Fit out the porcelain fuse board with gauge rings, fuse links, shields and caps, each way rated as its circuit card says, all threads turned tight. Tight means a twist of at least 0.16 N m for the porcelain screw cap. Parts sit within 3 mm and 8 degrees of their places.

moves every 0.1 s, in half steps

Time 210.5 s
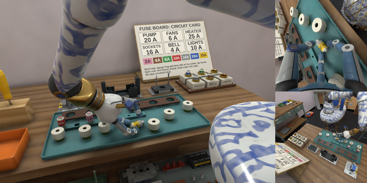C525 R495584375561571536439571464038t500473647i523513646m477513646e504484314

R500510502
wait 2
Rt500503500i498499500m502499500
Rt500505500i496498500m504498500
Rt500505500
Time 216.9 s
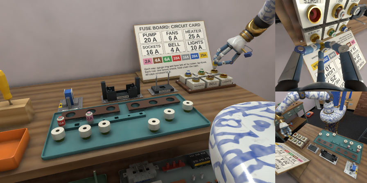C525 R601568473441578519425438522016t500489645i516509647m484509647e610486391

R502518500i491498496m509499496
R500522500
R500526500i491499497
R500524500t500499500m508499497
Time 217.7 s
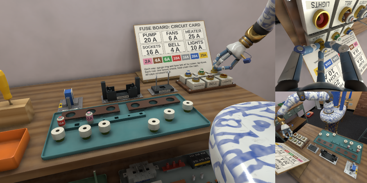C525 R601574473440578520425437522018t500488645i517509647m483509646e611490392

R498502500489500472500t500503499i494497497m506497498
R496502501488500464500
R498502498490500463500t500501500
R500504498490500463500
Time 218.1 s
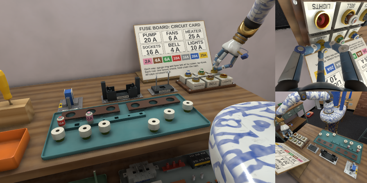C525 R602575473459590513414457526016t500490645i516508646m483508647e602486393

R498504500487500462500
R496504501487500462500
R494506501487502462500
R494502501487502462500
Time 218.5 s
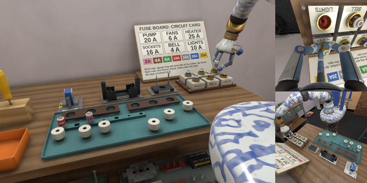C525 R602575473483598505406483529014t500490645i515507645m484507646e590486395

R496502501488500466500
R496504501493500477500
hold
hold
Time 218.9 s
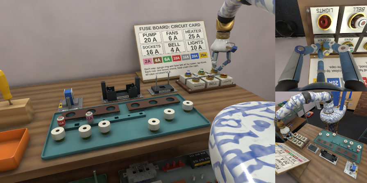C525 R602575473500600500404500529013t500490645i515507645m485507646e583489396

hold
Rt500498500i497500499m502500499
Rt500491501i502503500m498503500
Rt500486502i507505501m493505501
R500502500t500487501i507506501m493506501
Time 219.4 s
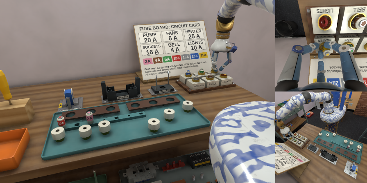C525 R602575473501600500404500529021t500482646i517509645m484508645e583489396

Rt500492501i507505502m492506502
Ri506504501m493505501
Ri502502500
Ri500501500m494504502
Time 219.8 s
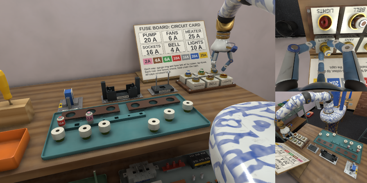C525 R602575473500600500404500529037t500474647i524514647m477513646e584489396

Ri499499500m498501501
Rm501499500
Rm503498500
hold
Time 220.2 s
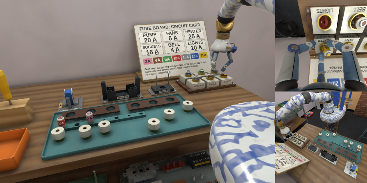C525 R602576473500600500404500529037t500474647i523513647m476514647e584489396

hold
R498496500499500496500
R494494501498500490500
R488492503496500484500
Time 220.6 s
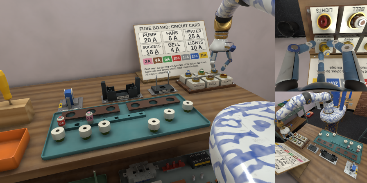C525 R601575473505600499404505529036t500474647i523513647m477513647e582490396

R484492504493500477500
R481492506492500473500
R483494506491500471500
R485496505492500475500
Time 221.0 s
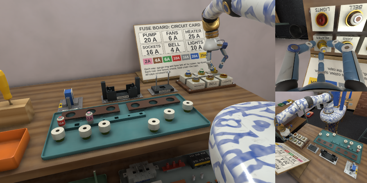C525 R598573474523597494407524528036t500474647i523513647m478513647e577497398

R487500505495500479500
R492502502497500486500
hold
hold
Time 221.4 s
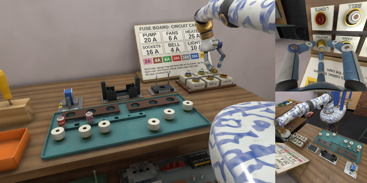C525 R596573474530595492409532527036t500474647i523513647m478513647e576504399

hold
Rt500505500i496498500m505497500
Rt500506500
Rt500506500i496498500m505497500
Rt500506500i496498500m505497500
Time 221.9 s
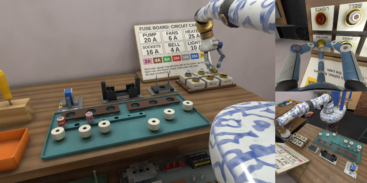C525 R596573474530595492409531527027t500480647i520511647m482511647e576504399

Rt500506500i496498500m505497500
Rt500506500i496498500m505497500
Rt500506500i495497500m506497499
Rt500502499i497498499m504498498
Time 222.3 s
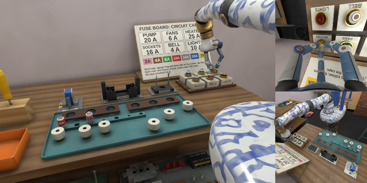C525 R596573474530595492409531527019t500485648i517510647m485509648e576504399

Rt500505497i492496496m509495495
Rt500509494i488493493m513492492
Rt500510494i487493492m514492492
Rt500510495i487493493
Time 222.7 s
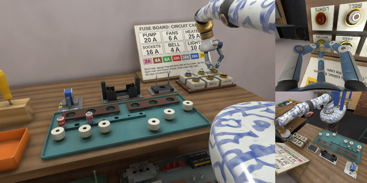C525 R596573474530595492409531527017t500486646i516509646m486508647e576504399

hold
Rt500509496
Ri487494494
R500498500500500502500
R502496500501500504500
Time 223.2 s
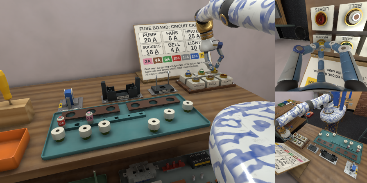C525 R596573474530595492409531527016t500486646i516509646m486508647e576504399

R504494499502500510500
R503492497504500516500
R505490497507500521500
R507490496508500525500e506450492
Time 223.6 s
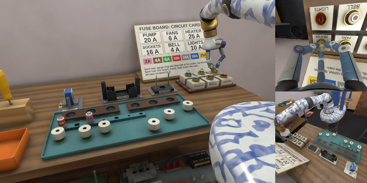C525 R597572474520598494406521528016t500486646i516509646m486508647e576496398

R508490498509500529500
R510492498508500527500
R510494498507500523500
hold
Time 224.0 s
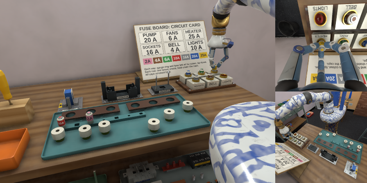C525 R598571474504600499404504529016t500486646i516509646m486508647e581488396

hold
hold
hold
hold
R502506500
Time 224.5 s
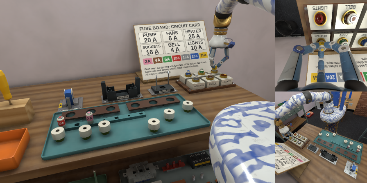C525 R599571474500600500404500529016t500486646i516509646m486508647e581488396

R502512500
R502514500
R500514500
R500514500
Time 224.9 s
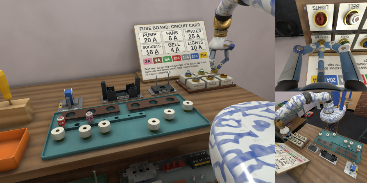C525 R599573474501600500404500529016t500486646i516509646m486508647e581489396

R500512500
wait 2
R500500500
hold
Rt500507497i490496495m510494495
Rt500502499i496499499m503498499
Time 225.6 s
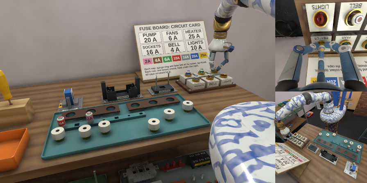C525 R599575474501600500404500529017t500485646i516509646m486508647e581490397

Rt500499500i501500500m499500500
Rt500499500i501501500m499501500
Rt500498500i501501500m498501500
Rt500498500i501501500m497502500
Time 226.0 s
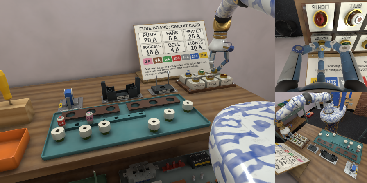C525 R599575474501600500404500529020t500483647i519510647m486508646e581490397

Rt500495499i503503499m494503500
Rt500495500i504503500m493504501
Ri502502500m494503500
Ri499500500m498501500
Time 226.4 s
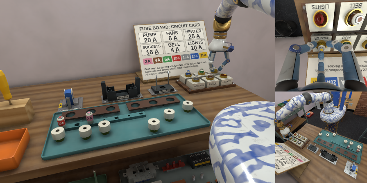C525 R599575474501600500404500529031t500478646i521512647m479512647e581490397

Ri498499500
Rm501499500
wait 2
R498476498
R490452494t500498500i501501500m499501500
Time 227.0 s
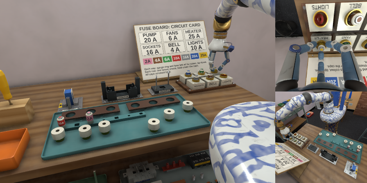C525 R599574474501600500404500529029t500478647i520511646m480511647e581489396

R462440476
R433444458498498500500
R412458446
R405474442
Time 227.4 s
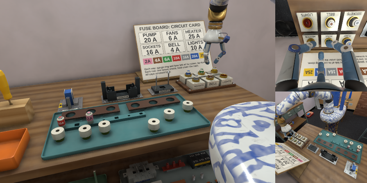C525 R587562467500600501404500529032t500476647i520512646m479512647e572474390

R400486438
R400492438e436452453
R400496438e438462454
R400498440e444468453
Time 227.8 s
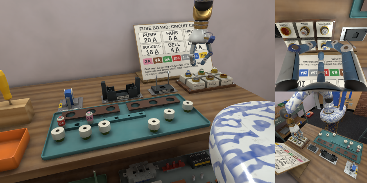C525 R569560456500600501404500529032t500476647i521512646m479512647e559463380

R402500438e451472454
R402500438e453476455
R402500438e455480457
R402498440e457484456
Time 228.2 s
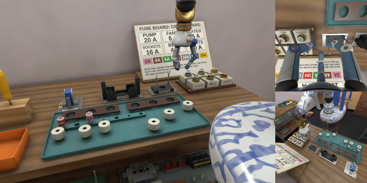C525 R546560442500600501404500529032t500476647i521512646m479512647e549457370

R402500440e458488458
R402500440e460490458
R402500440e460494460
R402498440
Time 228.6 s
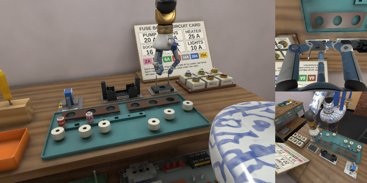C525 R525560430500600501404500529032t500476647i521512646m479512647e540455361

R404500440
R402500440
R402500440
R404500440
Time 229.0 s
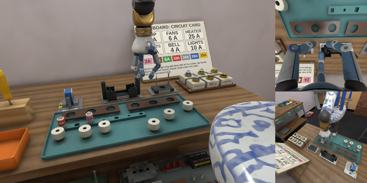C525 R504560417500600501404500529032t500476647i521512646m479512647e533455353

R402500440498500500500e459516462
R405500442
R403500442
R403498442500500500500
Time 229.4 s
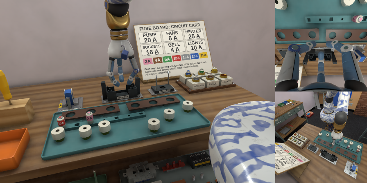C525 R483560405500600500404500529032t500476647i521512646m479512647e524459345

R402498440
R402500440
R403502442
R405504442e460548476
